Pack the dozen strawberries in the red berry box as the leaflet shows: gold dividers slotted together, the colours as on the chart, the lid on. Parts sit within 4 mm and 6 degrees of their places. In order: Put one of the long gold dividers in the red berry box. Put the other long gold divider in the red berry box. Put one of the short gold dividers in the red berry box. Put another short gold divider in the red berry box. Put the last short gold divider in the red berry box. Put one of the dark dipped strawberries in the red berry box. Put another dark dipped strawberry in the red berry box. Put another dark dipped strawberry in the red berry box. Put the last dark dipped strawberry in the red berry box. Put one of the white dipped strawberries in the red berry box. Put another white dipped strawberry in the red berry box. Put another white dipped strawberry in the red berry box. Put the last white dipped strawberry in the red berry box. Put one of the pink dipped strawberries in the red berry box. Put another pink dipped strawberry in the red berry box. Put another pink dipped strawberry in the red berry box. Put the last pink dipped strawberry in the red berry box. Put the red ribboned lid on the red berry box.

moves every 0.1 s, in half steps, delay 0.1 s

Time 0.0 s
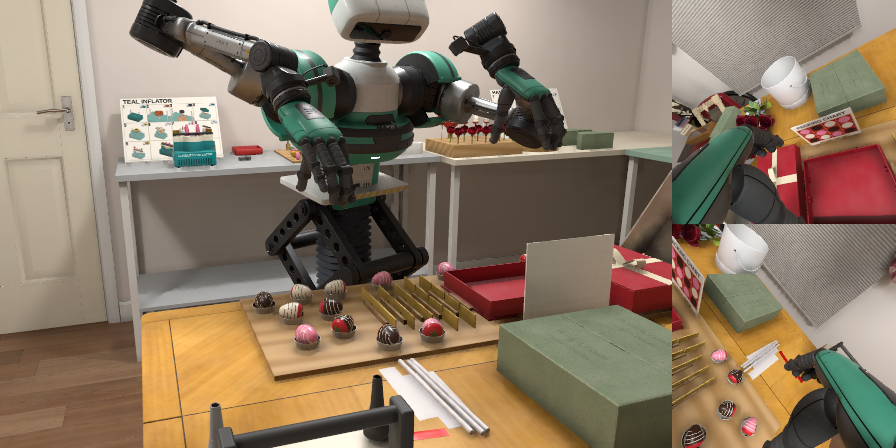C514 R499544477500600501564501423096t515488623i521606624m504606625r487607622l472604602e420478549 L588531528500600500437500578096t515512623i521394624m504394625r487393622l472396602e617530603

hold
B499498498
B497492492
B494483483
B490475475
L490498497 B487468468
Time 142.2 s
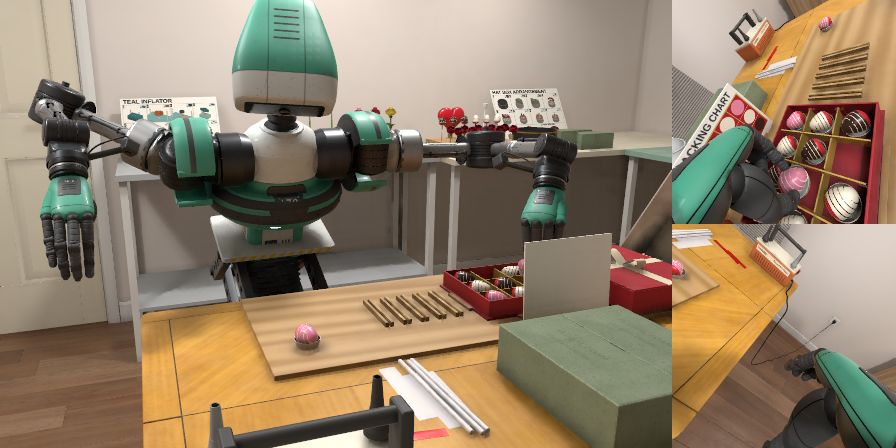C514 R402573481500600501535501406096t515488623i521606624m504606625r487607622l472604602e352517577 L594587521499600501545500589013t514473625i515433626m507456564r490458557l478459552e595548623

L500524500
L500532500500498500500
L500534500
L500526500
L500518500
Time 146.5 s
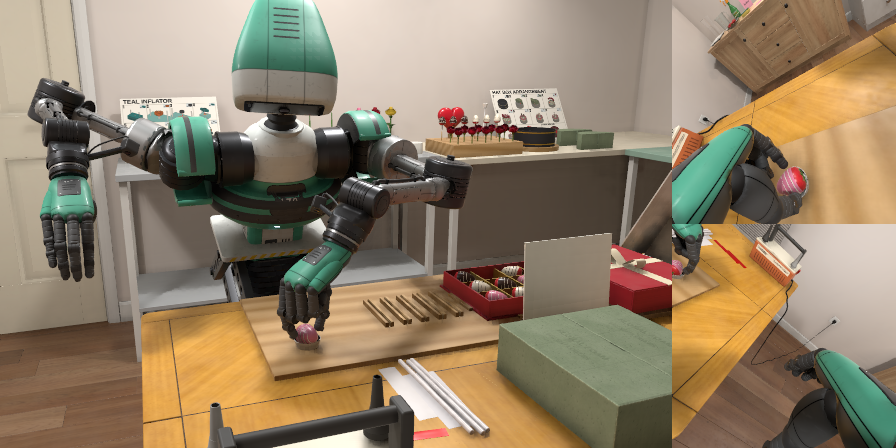C514 R402573481500600501535501406096t515488623i521606624m504606625r487607622l472604602e352516577 L491596467500600501581500559019t515477625i515429625m507456574r490460566l479461560e558555549

hold
Lt500494499i500504500
hold
Lt500495500i500504500
Lt500499500i500501500
Lt500495499i501505499m500500498r500500499l500500499
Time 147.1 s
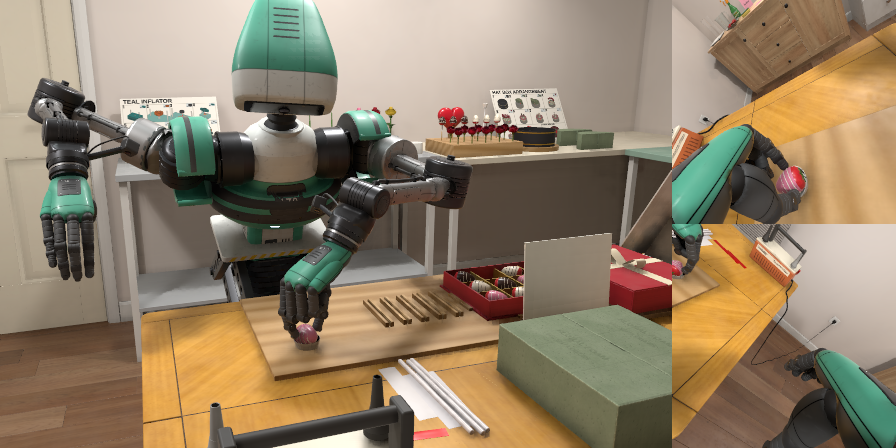C514 R402573481500600501535501406096t515488623i521606624m504606625r487607622l472604602e352516577 L491596467500600501581500559014t515473625i515431625m507456574r490460566l479461560e558555549

Lt500494498i501507498m500500497r500500497l500500497
L500490500t500493498i501508498m500500497l501500497
L500470500m500500497r500500497
L515450511500498500500m500500497r500500497l501499497
L543438531500492500500t501493499m500500497e546468524
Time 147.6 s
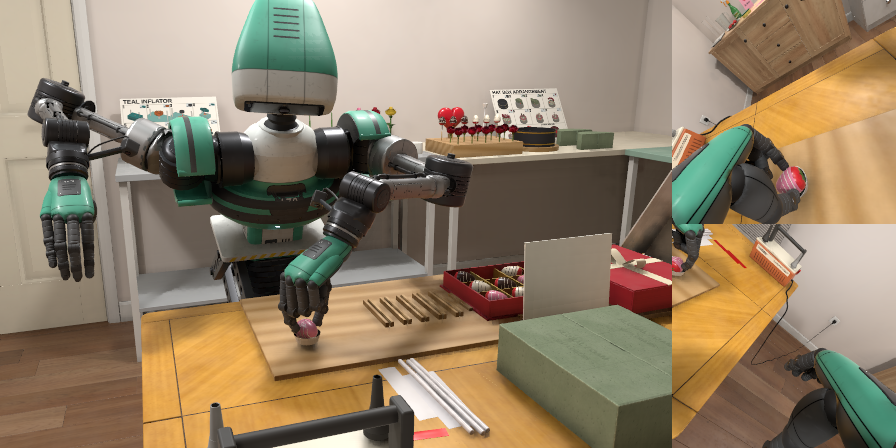C514 R402573481500600501535501406096t515488623i521606624m504606625r487607622l472604602e352516577 L491591468500600501580500560013t515472624i515433625m507456570r490460562l479461556e559553549

L575446554500488500500m500500497r500500497l500500498e579474552
L598470572500484500500m500500497r500499498l500499498e595488574
L611492581502482500500e598500592
L618500584502482500500m500499498r500499498e591504603
L618500584502482500500e580504610
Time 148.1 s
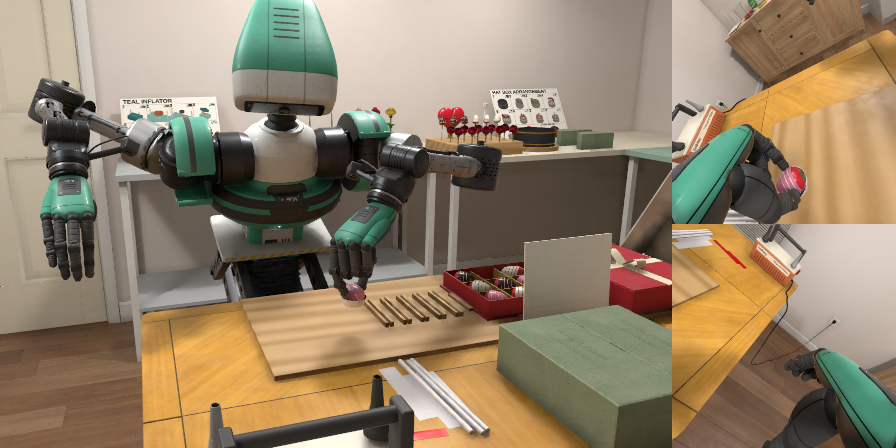C514 R402573481500600501535501406096t515488623i521606624m504606625r487607622l472604602e352516577 L515584485500600500571500570013t515472624i515433625m507456565r490459559l479459553e581550568

L616498585502482500500e568500617
L616500585502482500500r500498499e556498620
L616500585502482500500e544498623
L618502584502482500500e533496626
L618500584502482500500e521492627
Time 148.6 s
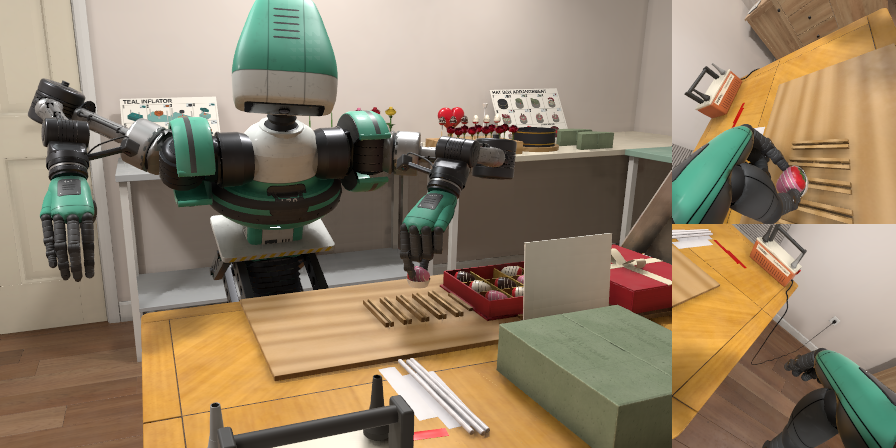C514 R402573481500600501535501406096t515488623i521606624m504606625r487607622l472604602e352516577 L544584506500600500559500581013t515472624i515433625m507455565r490457557l479459553e595549599

L616500585502482500500
L616500585502482500500
L607502577502484500500
L592506568502486500500
L568512550502490500500
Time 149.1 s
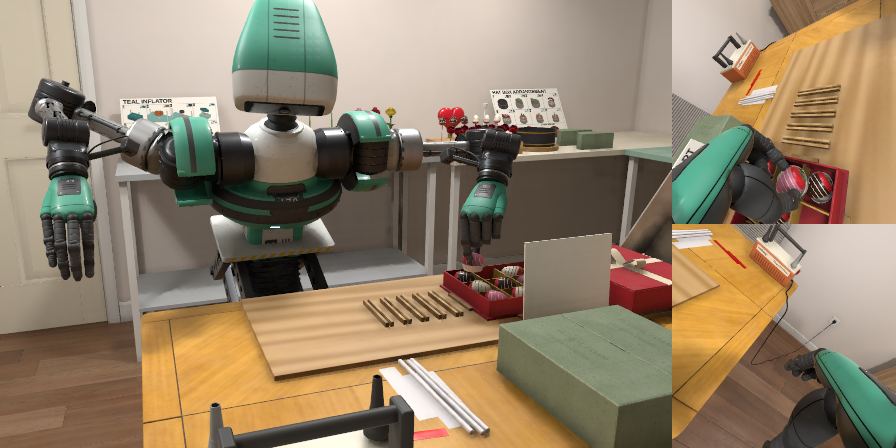C514 R402573481500600501535501406096t515488623i521606624m504606625r487607622l472604602e352516577 L571584525500600500547500588013t515472624i515433625m507455565r490457557l479459553e594547628

L543516531502494500500
L521514512
L506508505
hold
L500500500
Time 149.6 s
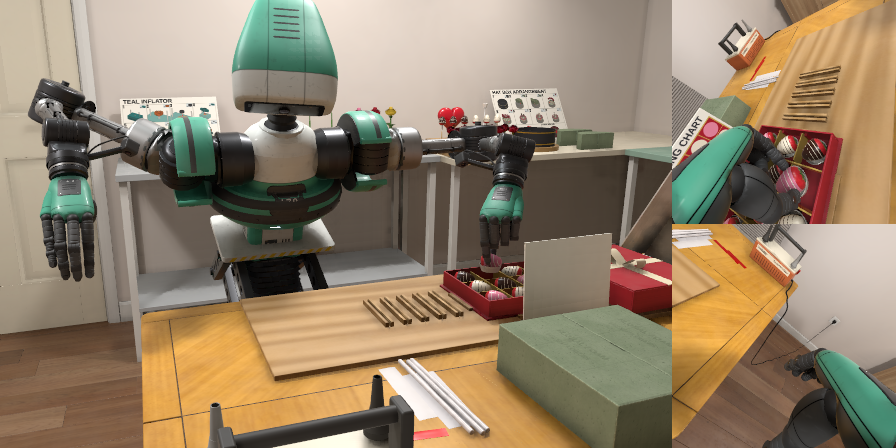C514 R402573481500600501535501406096t515488623i521606624m504606625r487607622l472604602e352516577 L577587529499600501544499590013t515472624i515433625m507455565r490457557l479459553e593546633

hold
L500502500
L500512500
L500524500
L500532500
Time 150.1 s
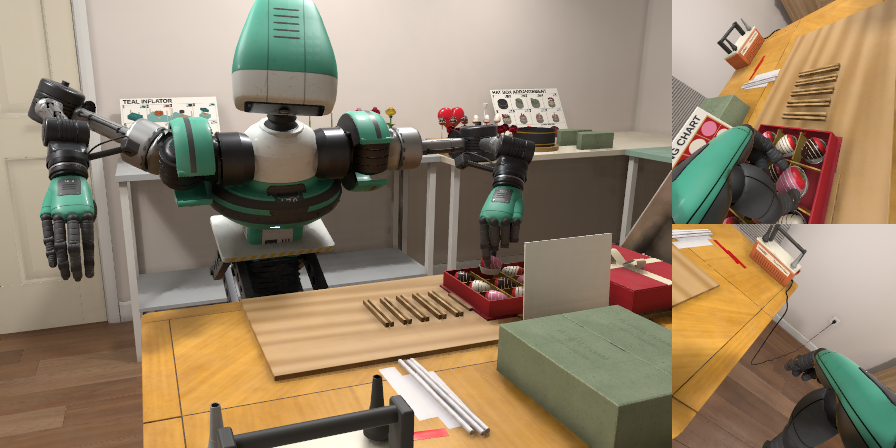C514 R402573481500600501535501406096t515488623i521606624m504606625r487607622l472604602e352516577 L577589529499600501544499590013t515472624i515433625m507455565r490457557l479459553e593546633

L500534500
L500526500
L500516500
L500508502
hold
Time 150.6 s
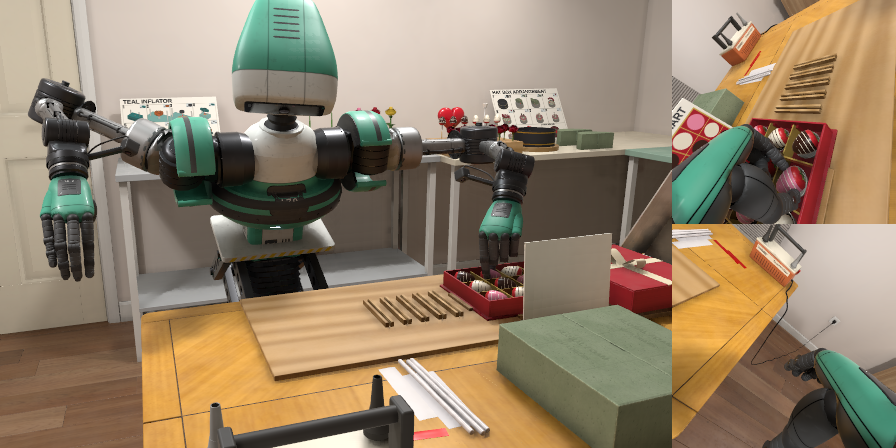C514 R402573481500600501535501406096t515488623i521606624m504606625r487607622l472604602e352516577 L577595529499600501544499590013t515472624i515433625m507455565r490457557l479459553e593546633

hold
L500502500
hold
Lt500496499i500503499
L500500500t500499500i500500501
Lt500501500i500499500
Lt500502500i500499500
L500496500t500502500i500498500
L500484500t500502500
L500468500i500499500
L500454500t500502500m500501504r500501502l500501502
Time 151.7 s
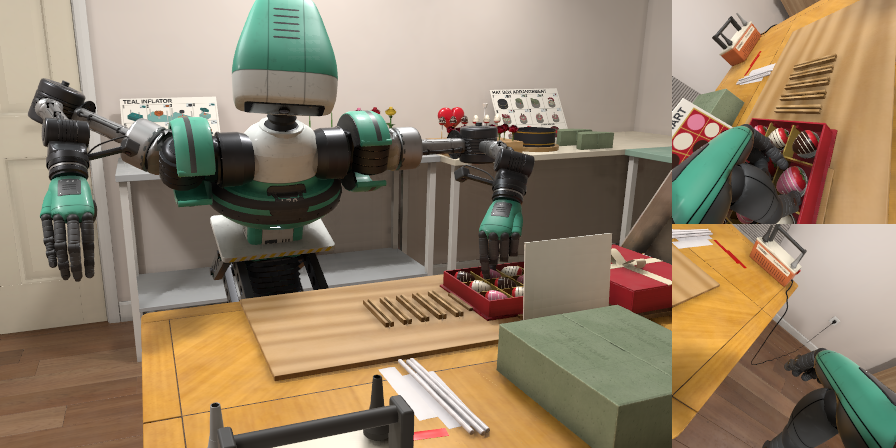C514 R402573481500600501535501406096t515488623i521606624m504606625r487607622l472604602e352516577 L577593529499600501544499590018t515475624i515430625m507455565r490457557l479459553e593546633

L500454500t500502500m500500506r500503504
L500466500m499500506r500503504l500501505
L500480500m499501505r500502504
Lm500501504r500500502l500500504
Lm500500502r500500502
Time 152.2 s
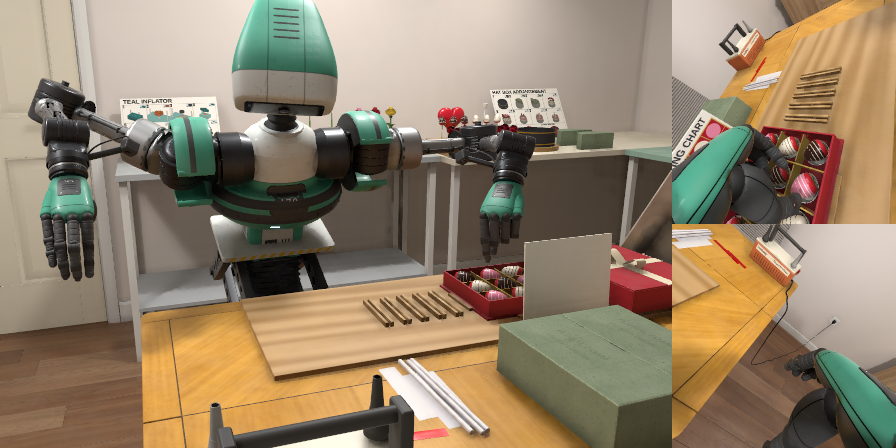C514 R402573481500600501535501406096t515488623i521606624m504606625r487607622l472604602e352516577 L577585529499600501544499590019t515477624i515429625m506456572r490461563l478461558e593546633

Lm500500501r500500502
hold
L502498500t500503500i500497500m500500501r500499502
L510490501500496500500t500509500i500492500
L526480500500490500500t500514500i500487500
L562480501500476500500t500517500i500484500
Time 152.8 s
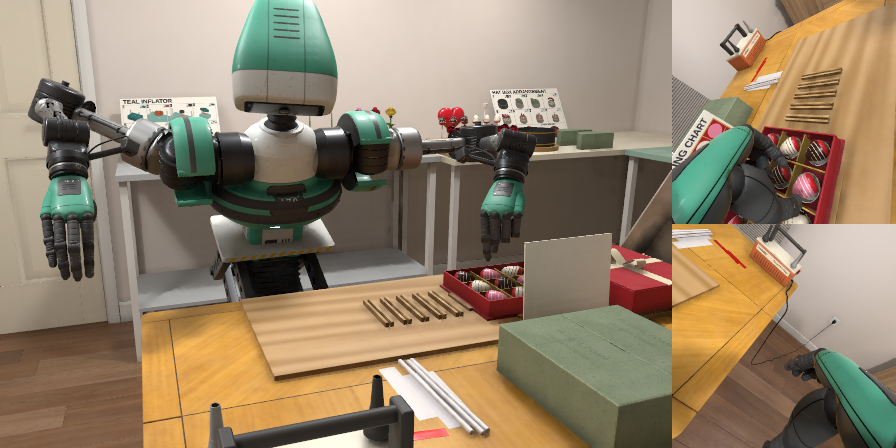C514 R402573481500600501535501406096t515488623i521606624m504606625r487607622l472604602e352516577 L578584529499600501543499590027t515483625i515423625m506457574r490460566l478460559e593546633

L598488500500466500500t500517500i500483500
L622496500500458500500t500517500i500484500
L628498499500454500500t500516498i500485498
L631498501500454498500
L631500501500454498500
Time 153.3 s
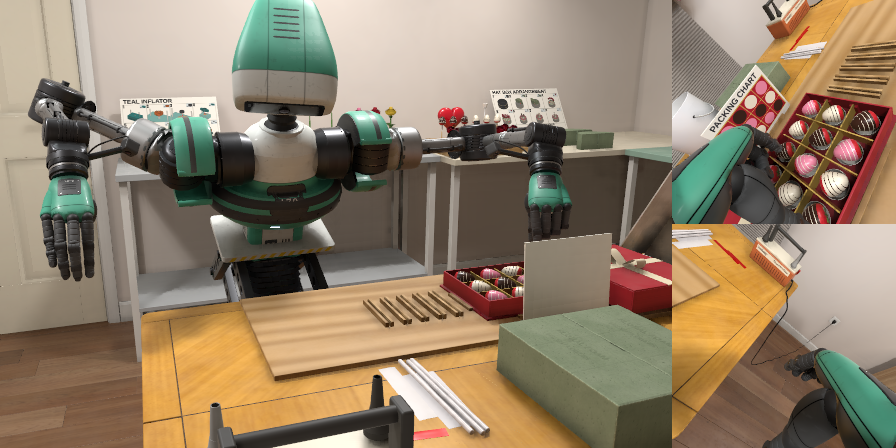C514 R402573481500600501535501406096t515488623i521606624m504606625r487607622l472604602e352516577 L605581529498600501511499599067t515509624i515397625m506457574r490460566l478460559e593545633

L630500499500454498500
L626500499500454498500
L608502499500460498500
L588504501500468498500
L560506499500478498500
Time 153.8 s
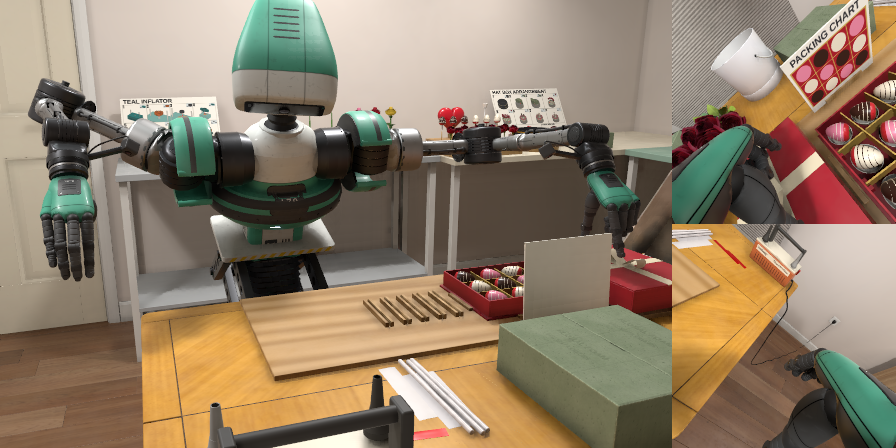C514 R402573481500600501535501406096t515488623i521606624m504606625r487607622l472604602e352516577 L635582529498600501474499597070t515512623i515398625m506457574r490460566l478460559e595547626

L536506499500488498500
L514506499500494498500
hold
L500500500500500498500
hold
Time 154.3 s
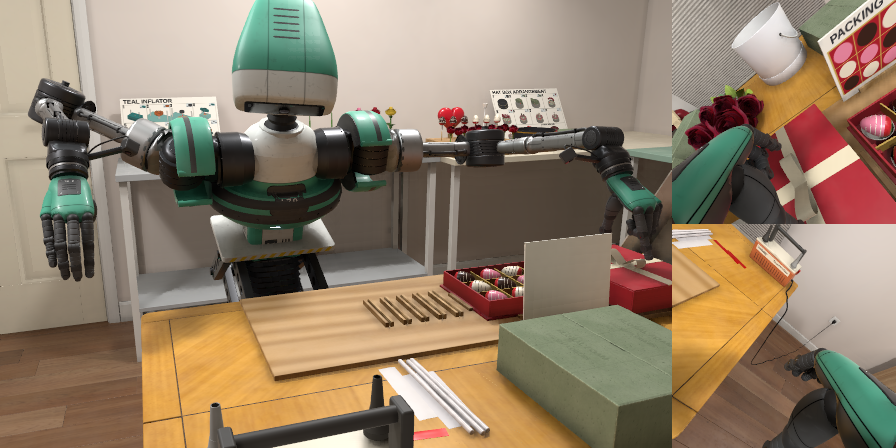C514 R402573481500600501535501406096t515488623i521606624m504606625r487607622l472604602e352516577 L642583529499600501466499594070t515512623i515397625m506457574r490460566l478460559e595548624

hold
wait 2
L498512502
L498524502
L500528500
L500520500
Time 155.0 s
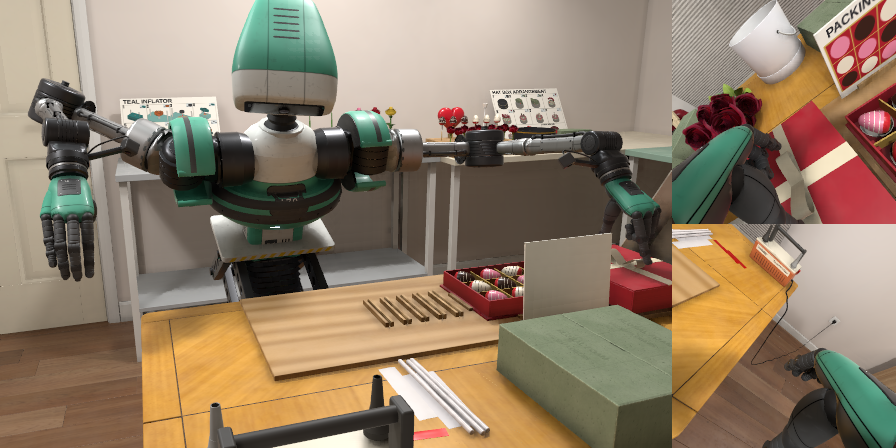C514 R402573481500600501535501406096t515488623i521606624m504606625r487607622l472604602e352516577 L642587529499600500466499594070t515512623i515397625m506457574r490460566l478460559e595548625

L500512500
hold
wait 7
Lt500490502i500504501
Li500505501
Lt500491501i500504500
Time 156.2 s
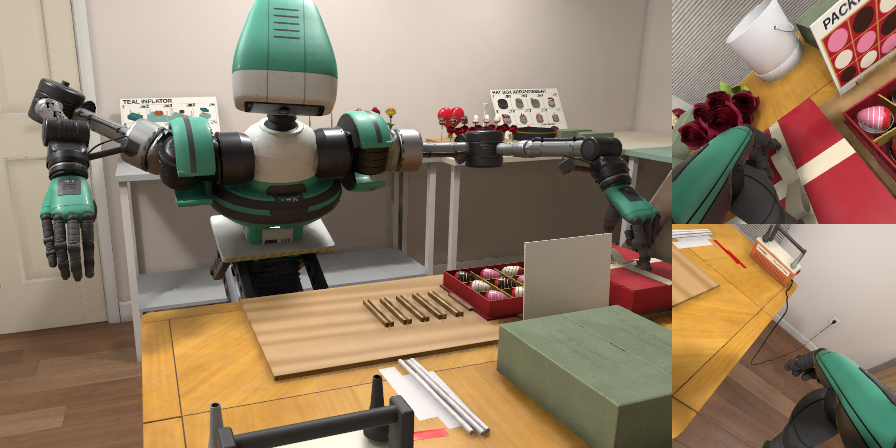C514 R402573481500600501535501406096t515488623i521606624m504606625r487607622l472604602e352516577 L642588529499600500466499594063t515507624i515401626m506457574r490460566l478460559e595548625

Lt500495500i500497499
Lt500499500
Lt500494501i500502500m500500499r500500499l501500499
Lt500489502i500509502m500500497r500500497l501500497
Lt500486502i500511502
L500492500m500500497r500500497
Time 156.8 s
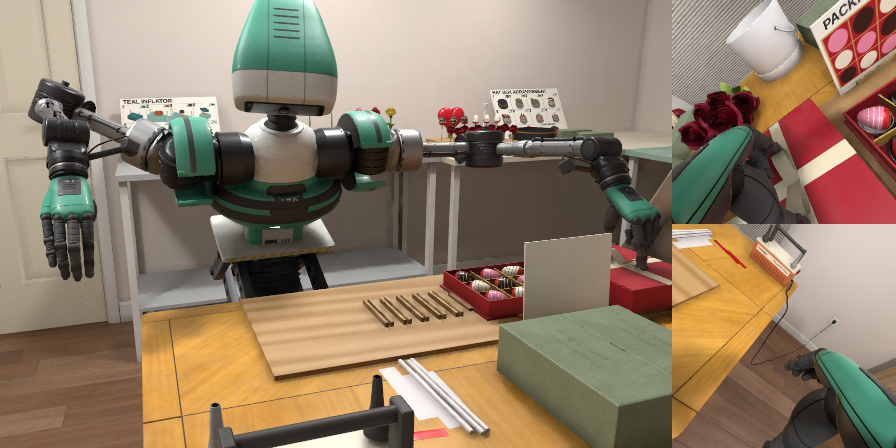C514 R402573481500600501535501406096t515488623i521606624m504606625r487607622l472604602e352516577 L642588529499600500466499594055t515501625i515405627m506456572r491460563l479460557e595548625

L500470500m500500497r500500497l500500498
L492446503500504500500m500500497l500500498
L477424510500516500500i501510502m500500497r500500497l500499498
L456428522500530500500
L432454532500546500500m500500497r499500497l500499498
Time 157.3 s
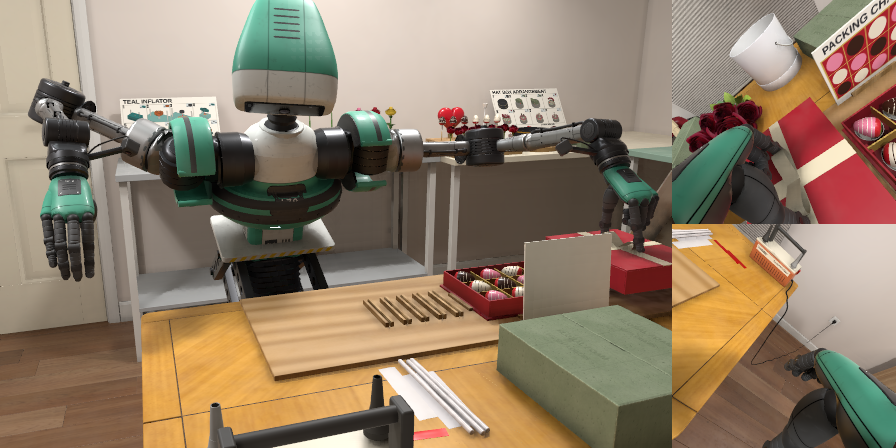C514 R402573481500600501535501406096t515488623i521606624m504606625r487607622l472604602e352516577 L637575530499600500476499597055t515500625i516405627m506456568r491460560l479459554e595547626

L417484535500558500500
L410498532500564500500i499510501m500500497r500499498l500499498
L411500522500566502500
L415500511500566502500
L420500501500564502500t501485501i500508501m500499499r499499499l500500499
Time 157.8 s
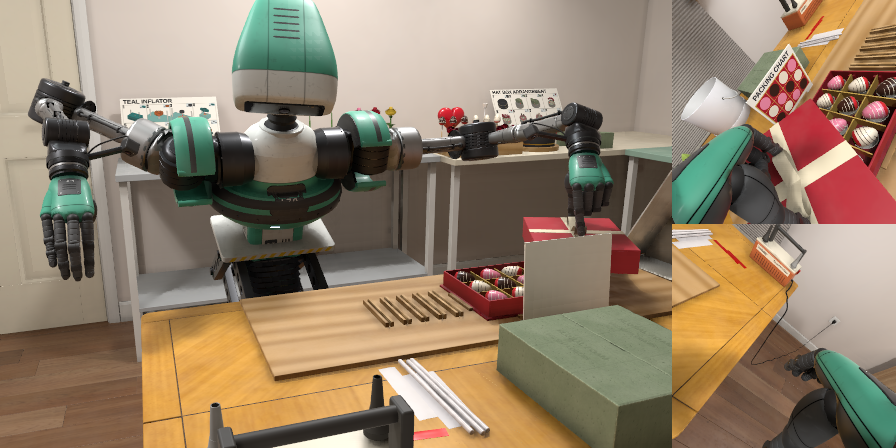C514 R402573481500600501535501406096t515488623i521606624m504606625r487607622l472604602e352516577 L616573537500600500529500596056t514502625i515407627m506456564r490459557l478458552e593545633

L423500488500564502500
L426500476502564502500
L431502462502566502500t501485501m500499499r500498499
L436502451500564502500e513516413
L439500443500564502500e508510401
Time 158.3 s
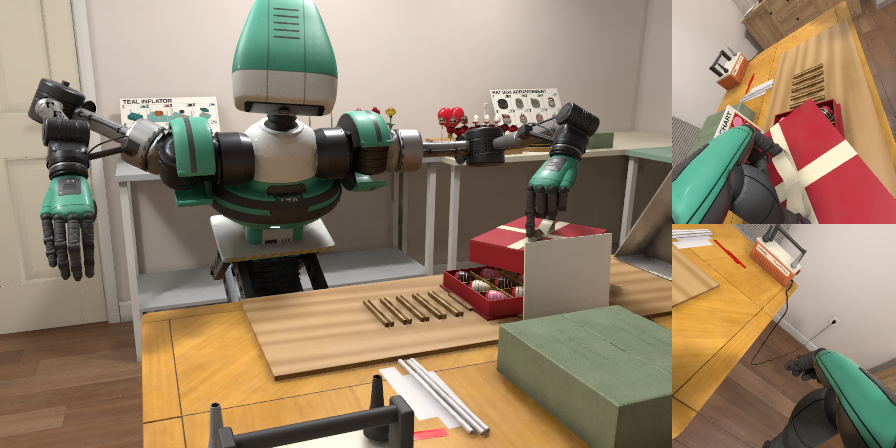C514 R402573481500600501535501406096t515488623i521606624m504606625r487607622l472604602e352516577 L598574530500600500576500565056t515502625i515407627m506455563r490457556l478458551e595548620

L443500443500558500500e502510400
L451506446500550500500
L464512459500538500500
L480518476500522500500
L493520491500508500500
